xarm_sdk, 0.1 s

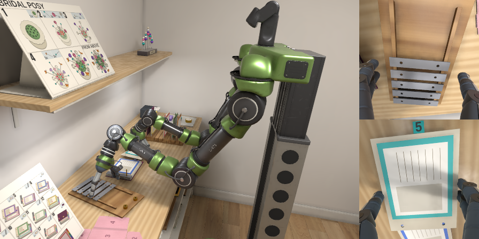R 615 -172 34, -1 0 -100, -99 16 1, 126, tips 0 -72 145, 12 72 146, -12 72 147. L 633 198 57, 7 -2 -100, 26 96 0, 126, tips 0 79 144, 12 -78 145, -12 -78 144. Base. Camera 155 1094 760, 17 -92 -36, -98 -20 6
right.set_servo_cartesian([615.1, -172.1, 33.5, 179.7, 0.1, -99.5])
right.set_gripper_position(850)
right.move_thumb(0.0, -71.8, 145.5)
right.move_index(11.5, 72.0, 146.4)
right.move_middle(-11.5, 72.2, 146.6)
left.set_servo_cartesian([632.7, 198.4, 56.8, 180.0, 4.1, 164.7])
left.set_gripper_position(850)
left.move_thumb(0.0, 78.7, 143.6)
left.move_index(11.5, -77.5, 144.7)
left.move_middle(-11.5, -77.5, 144.5)
base.move(0.0, 0.0, 0.0)

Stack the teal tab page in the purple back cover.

right.set_servo_cartesian([614.9, -172.8, 38.6, 179.6, 0.1, -99.5])
right.set_gripper_position(756)
right.move_thumb(0.0, -63.9, 147.8)
right.move_index(11.5, 67.1, 147.9)
right.move_middle(-11.5, 66.0, 148.6)
left.set_servo_cartesian([632.8, 198.5, 56.6, 179.9, 4.1, 164.7])
left.move_thumb(0.0, 79.0, 143.0)
left.move_index(11.5, -77.9, 144.5)
left.move_middle(-11.5, -77.2, 144.2)
base.move(0.0, -0.1, 0.0)
